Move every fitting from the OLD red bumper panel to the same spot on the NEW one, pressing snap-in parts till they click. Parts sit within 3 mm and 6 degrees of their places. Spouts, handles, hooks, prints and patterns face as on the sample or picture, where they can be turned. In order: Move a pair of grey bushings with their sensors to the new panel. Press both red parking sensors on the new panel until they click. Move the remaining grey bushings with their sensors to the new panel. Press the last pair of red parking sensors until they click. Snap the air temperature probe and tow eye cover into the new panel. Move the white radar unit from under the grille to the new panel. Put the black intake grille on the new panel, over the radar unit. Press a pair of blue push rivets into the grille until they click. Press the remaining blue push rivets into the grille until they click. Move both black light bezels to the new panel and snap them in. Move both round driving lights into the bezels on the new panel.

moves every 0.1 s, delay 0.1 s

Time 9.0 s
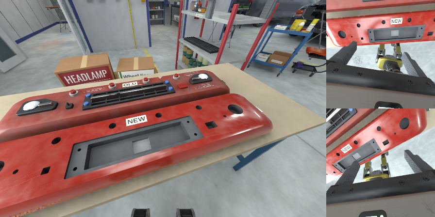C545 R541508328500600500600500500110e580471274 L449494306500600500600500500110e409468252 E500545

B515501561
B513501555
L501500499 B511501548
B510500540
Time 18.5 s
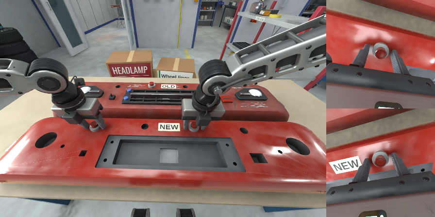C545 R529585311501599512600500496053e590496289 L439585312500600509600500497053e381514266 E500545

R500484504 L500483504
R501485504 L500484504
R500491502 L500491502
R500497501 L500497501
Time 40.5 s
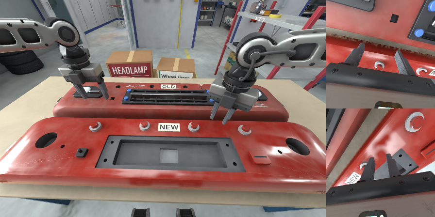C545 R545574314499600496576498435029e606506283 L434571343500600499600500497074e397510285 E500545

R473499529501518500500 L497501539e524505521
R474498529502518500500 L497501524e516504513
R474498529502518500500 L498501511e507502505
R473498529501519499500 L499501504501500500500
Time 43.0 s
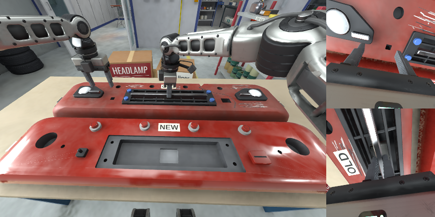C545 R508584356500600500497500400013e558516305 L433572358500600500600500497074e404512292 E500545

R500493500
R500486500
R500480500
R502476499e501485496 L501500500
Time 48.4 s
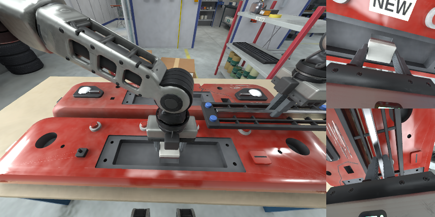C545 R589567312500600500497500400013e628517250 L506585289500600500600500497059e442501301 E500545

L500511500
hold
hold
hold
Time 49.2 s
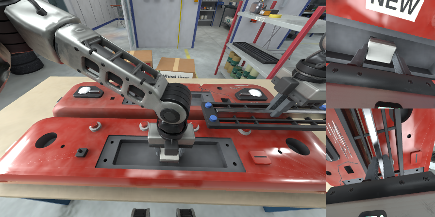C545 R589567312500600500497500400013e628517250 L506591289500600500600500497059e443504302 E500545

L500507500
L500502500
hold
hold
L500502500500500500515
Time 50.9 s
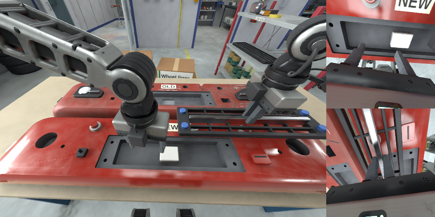C545 R561568304501600500497500400013e619505265 L484576286501600497597499477074e412499291 E500545

R450499486e470475529 L447494494498513500460
R451499486e466477529 L447493494498513500460
R451499486e462480529 L447493494497514500466
R450499487e458482528 L448493494497514501500
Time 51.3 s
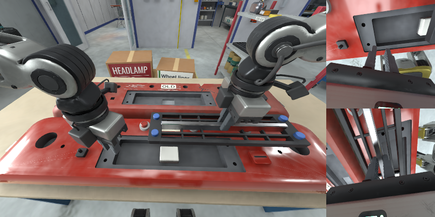C545 R539567298501600500497500400013e604495278 L461573284501600494591496458004e388506273 E500545

R450499487e455484526 L449494494498513501500
R451499487e452486523 L457495495498511500500
R450500486e451488519 L469496497498508500500
R458507489e456494516 L482498499499504501500
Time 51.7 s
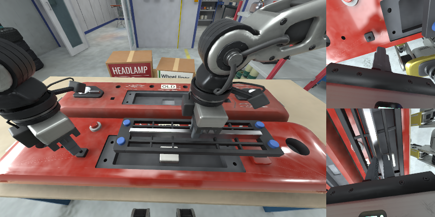C545 R517568292501600500497500400013e582489288 L442570282501600490582494443000e376516254 E500545

R472518493e467502514 L493499500
R485521496e479506511
R495517499e491507507
R499510500e497504503
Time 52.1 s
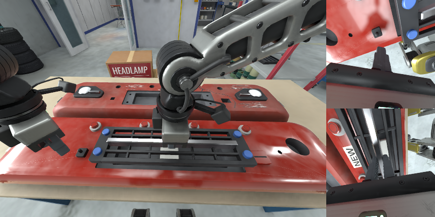C545 R506575288500600500497500400013e572490293 L438570281500599490580494441000e375517253 E500545

Re499501501
hold
hold
hold
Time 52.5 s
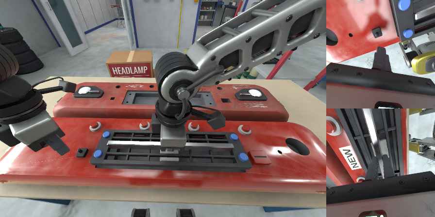C545 R506577288500600500497500400013e571491294 L438570281500599490581494441000e375517253 E500545

R501503501
R501506501
R500509500
R500511500
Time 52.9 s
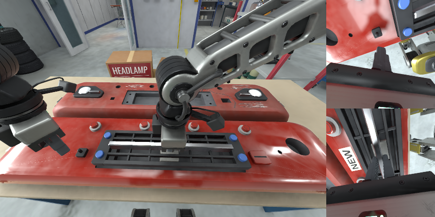C545 R506579289500600500497500400013e571491294 L438570281500599490581494441000e375517253 E500545

R500513500
R500512500
R500507500
hold
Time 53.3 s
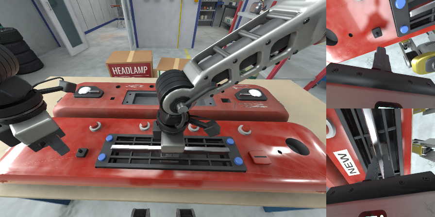C545 R506584289500600500497500400013e569494296 L438570281500599490581494441000e375517253 E500545

hold
R500502500500500500515
hold
hold
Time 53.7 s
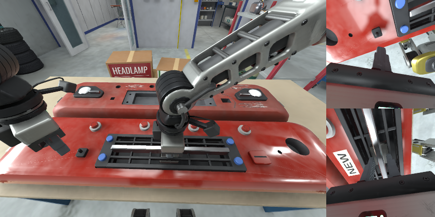C545 R506584289500600500497500400028e569494296 L438570281500599490581494441000e375517253 E500545

hold
R500495500
R500487500
R508479498499500500500
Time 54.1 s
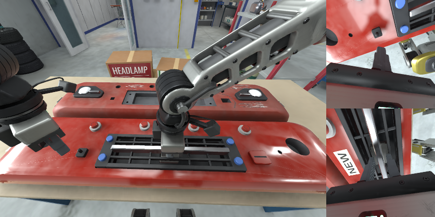C545 R506582289500600500497500400028e570493295 L438570281500599490581494441000e375517253 E500545

R522474496498500500500e531489485
R536479492496500500500e544494481
R547490490495500500500e553504478
R553498489494500500472e557512475 L504501500
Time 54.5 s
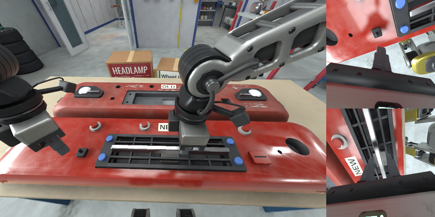C545 R518573286500600496497496400028e582491290 L438570281500599490581494441000e375517253 E500545

R554500488494500500500e557516469 L511502500
R554501488494500500500e555520463 L523505499
R555501488494500499500e553524457 L537508499500501500500
R548505489495500499500 L540512499
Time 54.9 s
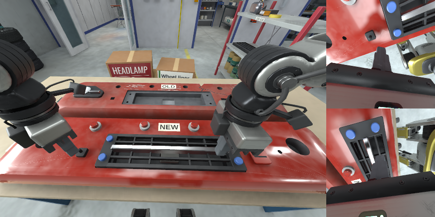C545 R545573281499599486497486401000e613500271 L448572281499599490580494441000e381511264 E500545

R535513492496499500500 L530519499
R521518496497499499500e517526487 L516522500
R508518498e508518499 L506520500
R502516500 L501516500
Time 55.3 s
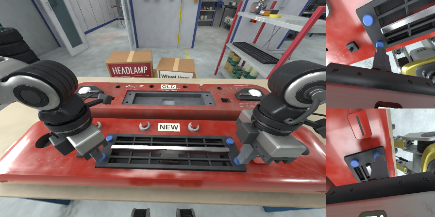C545 R555579278499598482498482402000e621509263 L457579281499599490580494440000e387509274 E500545

R500514500 L500514500
R500514500 L500514499
hold
R500510500 L500510499
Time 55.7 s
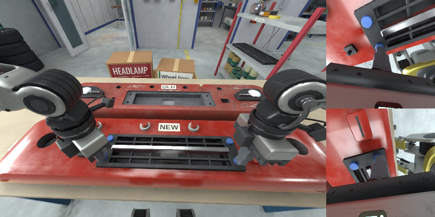C545 R555582279500599484498484401000e621512265 L457582282499600492580495440000e388511276 E500545

R500505500 L500505499
R500503500 L500503499
R500503500
L500503500
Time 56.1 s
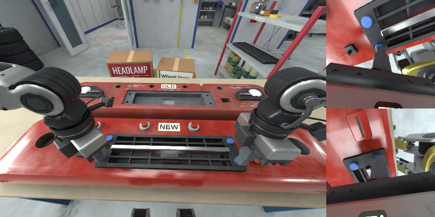C545 R555581278500598483498483402000e621512264 L457581281499600490580495440000e388510276 E500545

R500503500
hold
R500499500 L500499500
R500493500 L500493500
R500486511503501500500 L500486510501503500500
R501481529509501500500 L501481527505508499500
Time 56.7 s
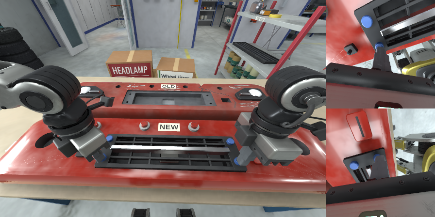C545 R555579279500598483498483402000e621511263 L457579281499599490580494440000e388509275 E500545

R501489538511500500500 L501488538507511499500e503493502
R501506536511499500500 L501505537506511499500e506499507
R500518525508500500500 L501517526504508500500
R500519512e497502507 L500520511
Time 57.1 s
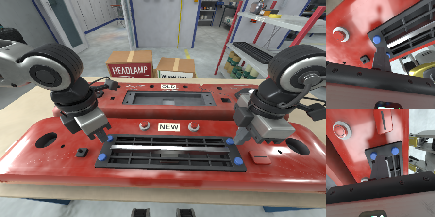C545 R555576292500600497497497400000e620510265 L458576295500600498571499429000e389508276 E500545

R500517502 L500518502501501500500
R500515499 L500515499
R500516499 L500516499
R500517499 L500517499
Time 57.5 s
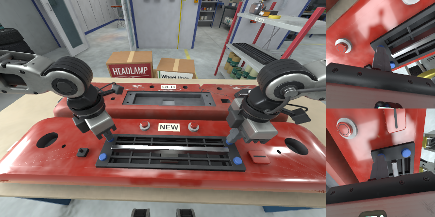C545 R555582296500600501497501400000e620511268 L458582299500600501568501427000e390511279 E500545

R500513499 L500513499
R500507499498500500500 L500506500
R500504499 L500503500
R500503499
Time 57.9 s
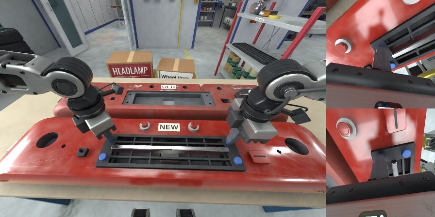C545 R555581295500600500497500400000e620511267 L458581298500600500568500427000e390511279 E500545

hold
hold
R500497499 L500497500
R502490501499500500540 L499490502500500500540
R509482511500500500540 L491481512500504500540
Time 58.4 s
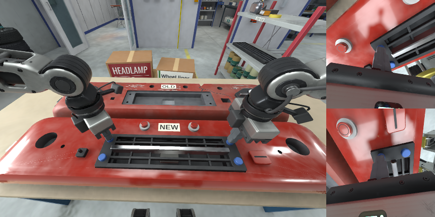C545 R556579295500600499497499400015e620510266 L457579298500600500568500427009e390510278 E500545

R518479523500500500540 L482479523500508500540
R527486534500500500540 L475486535500511499540
R533495541500500500540e502503497 L470495542500514500540
R535499543500500500524e500501501 L467499545500515500525e498504498
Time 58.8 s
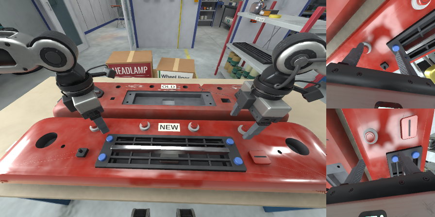C545 R567573309500600500497500400095e622511263 L447573312500600500555499417089e386511274 E500545

R535499543e497501506 L467499545501515500500
R535500543e495500510 L467499545501515501500
R535500543e493499513 L468499545500515501500
R535499544 L468499545500515500500
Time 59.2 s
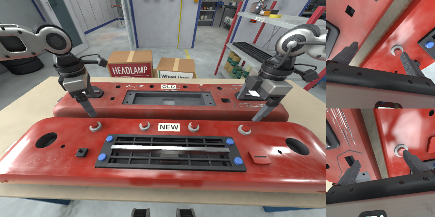C545 R582573328499600499497499400104e620511267 L433573332500600499535499406104e388512276 E500545

R534499543 L468499545501515500500
R534499543 L468499546501515501500
R534500543 L468500546501515501500
R532502541 L470502543501515500500
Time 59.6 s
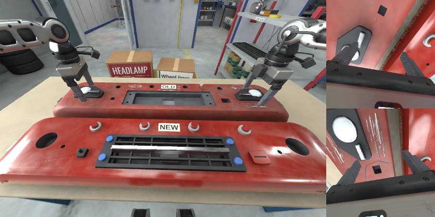C545 R598572346499600499497499400104e614512277 L418572352500600499514499401104e394515284 E500545

R530504539 L472504540501514500500
R523514530 L479514531501510501500
R514528519 L488527520501506501500
R506529510 L494528510501503501500e509512508
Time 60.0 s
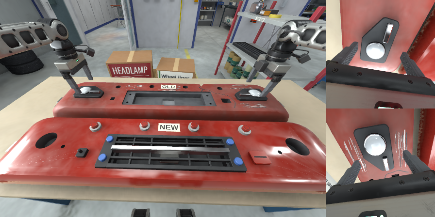C545 R608579359499600499497499400104e605518287 L409578365500600499498499400104e404521293 E500545

R501521504 L498521504e504505503
R500513501 L500513501e501505502
R500510500 L501510500
R500507500 L500506500
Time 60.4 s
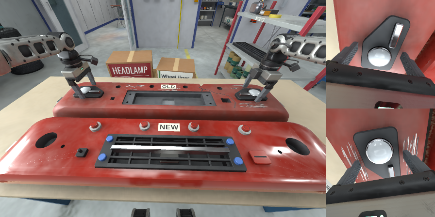C545 R608585360500600500497500400104e604521289 L408585366500600500497500400104e405523294 E500545

hold
L500501500
hold
hold
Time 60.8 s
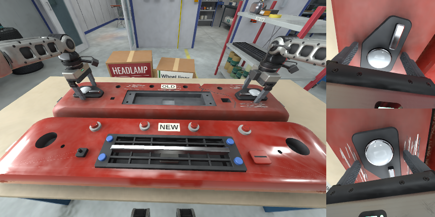C545 R608586360500600500497500400104e604522289 L408586366500600500497500400104e405523294 E500545

hold
R500500500500500500460 L500500500500501500460
R500500500500500500460 L500500500500501500460
R500500500500500500460 L500500500500500500460
R500500500500500500490 L500500500500500500490
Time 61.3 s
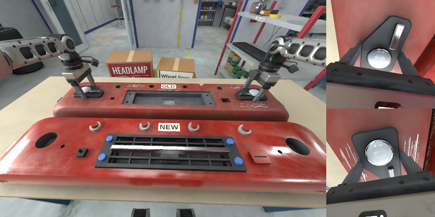C545 R608586360500600500497500400086e604522289 L408586366500600500497500400086e405523294 E500545

R500498500500500500490 L500498500500500500490
R500492500500500500490 L500492500500500500490
R500485500 L500485500
R500480500 L500480499
R500478497e501486497 L500477497
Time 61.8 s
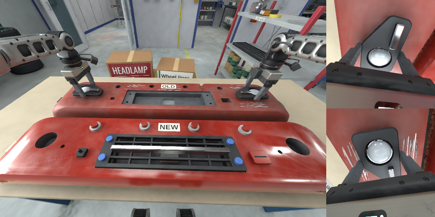C545 R608582360500600500497500400086e604519288 L408581366500600500496500400086e404521294 E500545

R499477487 L500476487
R500479475 L499479475
R500488461 L498488461
R498496452 L499496452e463493461
